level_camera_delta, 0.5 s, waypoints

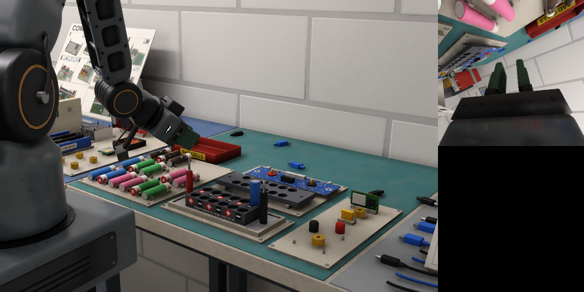R -68 310 1093, 61 58 54, -51 -23 83, 22. Base. Camera 1213, 0 29 96, 100 1 0

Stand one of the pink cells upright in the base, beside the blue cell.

R466549502478463486500 B500500500
